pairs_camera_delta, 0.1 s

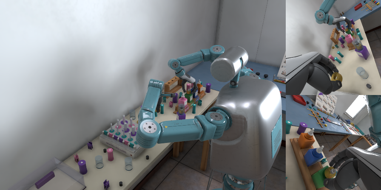R 307 -27 1748, 2 86 51, 98 9 -19, 36, tips 15 21 124, 24 72 125, 6 73 125. L 82 74 1439, 3 86 51, 0 51 -86, 19, tips 15 -29 124, 23 -63 125, 6 -63 125. Base. Camera 1784, -2 -86 -50

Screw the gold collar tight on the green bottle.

R: position x=+0 y=+0 z=+0 grip=-1 thumb thumb_x=+1 thumb_y=+1 thumb_z=+0 index index_x=+0 index_y=-1 index_z=+0 middle middle_x=+0 middle_y=-2 middle_z=+0 | L: position x=+0 y=+0 z=+0 grip=-15 thumb thumb_x=+1 thumb_y=-21 thumb_z=-7 index index_x=-2 index_y=+12 index_z=-4 middle middle_x=+0 middle_y=+11 middle_z=-5 | base forward=+0 left=+0 turn_left=+0.0
